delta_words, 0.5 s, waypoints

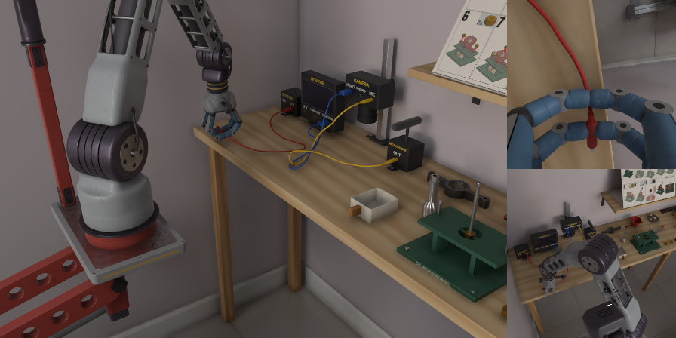R -113 631 1471, 2 100 9, -91 6 -41, 0, tips 19 -6 129, 18 4 129, -18 9 129, -18 -10 129. Base. Camera 655, -2 45 89, 100 3 0

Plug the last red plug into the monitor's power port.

R right 59 up 23 away 34 tipaway 29 cw 27 tipright 6t500524478i500466463m500466466r500534467 B500500500
